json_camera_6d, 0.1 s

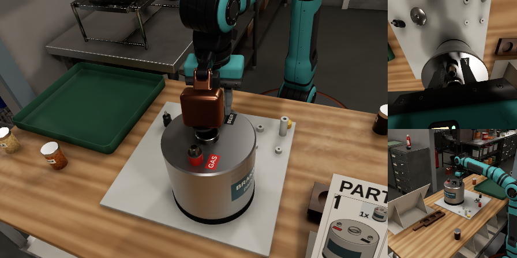R 50 -47 654, 11 71 70, 97 9 -24, 38. Base. Camera 652, -11 -71 -70
{"arm": {"position": [0.050, -0.047, 0.654], "rotation": [0.231, -0.701, 0.675, 0.967, 0.090, -0.238], "gripper": 0.038}, "base": [0.000, 0.000, 0.000]}

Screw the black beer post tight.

{"arm": {"position": [0.050, -0.046, 0.654], "rotation": [-0.365, -0.624, 0.691, 0.925, -0.329, 0.192], "gripper": 0.038}, "base": [0.000, 0.000, 0.000]}
